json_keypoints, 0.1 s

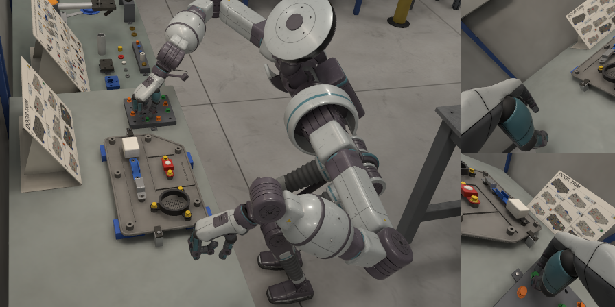R 658 -150 41, 0 0 -100, 87 48 0, 1, tips 21 41 153, 24 71 155, 8 54 88. L 518 665 194, 1 -1 -100, -100 2 -1, 29, tips 22 -24 153, 22 -93 155, 9 -54 92. Base. Camera 717 1616 1348, -17 -75 -64, -98 14 10
{"right": {"points": [657.5, -150.1, 161.2, 648.6, -155.2, 41.2, 667.0, -145.0, 41.2], "thumb": [21.2, 41.1, 152.9], "index": [24.1, 71.3, 155.3], "middle": [8.4, 53.8, 88.0]}, "left": {"points": [516.9, 666.0, 313.7, 493.6, 665.2, 193.5, 542.6, 664.0, 193.9], "thumb": [21.6, -24.0, 153.1], "index": [21.6, -92.5, 154.8], "middle": [8.8, -54.2, 92.4]}, "base": [0.0, 0.0, 0.000]}

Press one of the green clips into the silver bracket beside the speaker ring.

{"right": {"points": [657.6, -149.9, 170.3, 648.7, -155.1, 50.3, 666.6, -145.2, 50.3], "thumb": [22.3, 49.0, 151.1], "index": [25.0, 63.3, 152.9], "middle": [8.4, 53.7, 84.0]}, "left": {"points": [517.1, 665.9, 313.7, 493.8, 665.1, 193.5, 542.7, 663.9, 193.9], "thumb": [21.3, -23.7, 153.1], "index": [21.6, -92.1, 154.1], "middle": [8.8, -54.3, 92.6]}}
